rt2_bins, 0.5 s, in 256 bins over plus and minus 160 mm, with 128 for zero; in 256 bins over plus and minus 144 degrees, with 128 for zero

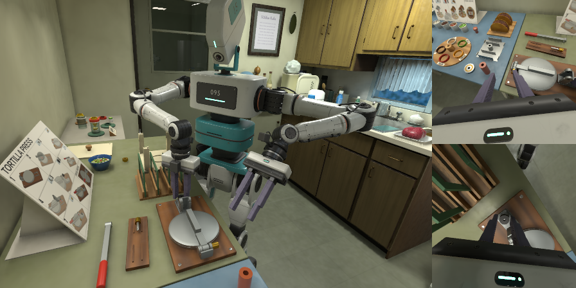R 451 59 895, 0 1 -100, -12 99 1, 35. L 515 328 993, 70 -14 -70, -19 -98 1, 50. Base. Camera 1017 520 1398, -80 -47 -37, -52 85 5

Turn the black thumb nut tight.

0 128 128 128 128 128 170 254 128 128 128 128 128 128 156 128 128 128
